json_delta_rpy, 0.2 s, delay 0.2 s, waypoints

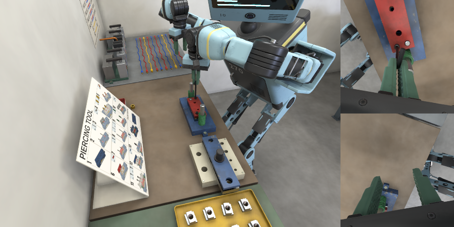R 316 -266 216, 0 1 -100, -99 -16 0, 50. L 388 -40 164, 0 0 -100, 63 -78 0, 5. Camera 885 596 681, -36 -66 -66, -85 53 -7

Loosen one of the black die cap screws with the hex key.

{"right": {"position": {"x": 0.1, "y": 1.0, "z": -0.1}}, "left": {"position": {"x": -0.6, "y": 0.8, "z": -1.3}, "rotation": {"roll": 0.3, "pitch": 0.4, "yaw": -0.5}, "grip": 0.00}}
